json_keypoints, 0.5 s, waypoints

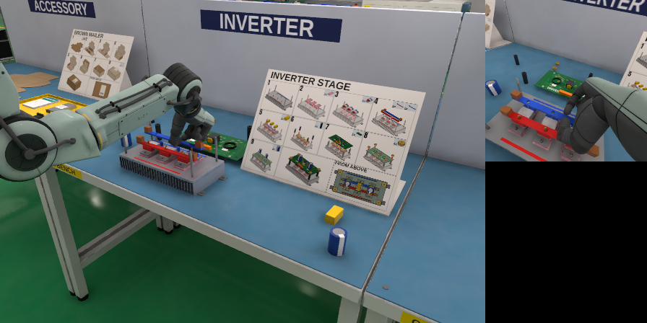R 610 55 91, -7 40 -91, 100 2 -7, 2, tips 23 40 129, 26 67 131, 8 54 76, -14 51 68. Base. Camera -74 -586 517, 74 48 -46, 54 -84 0
{"arm": {"points": [618.1, 7.0, 200.4, 599.2, 55.3, 91.7, 620.9, 55.7, 90.2], "thumb": [23.0, 39.6, 129.4], "index": [25.5, 66.8, 131.3], "middle": [8.3, 54.1, 75.9], "ring": [-14.2, 51.4, 67.5]}, "base": [0.0, 0.0, 0.000]}

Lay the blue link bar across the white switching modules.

{"arm": {"points": [620.1, 6.7, 191.3, 600.3, 55.5, 83.0, 620.2, 56.0, 81.4], "thumb": [23.8, 49.5, 123.5], "index": [26.1, 59.6, 127.1], "middle": [8.3, 54.1, 75.8], "ring": [-13.8, 51.2, 67.4]}}
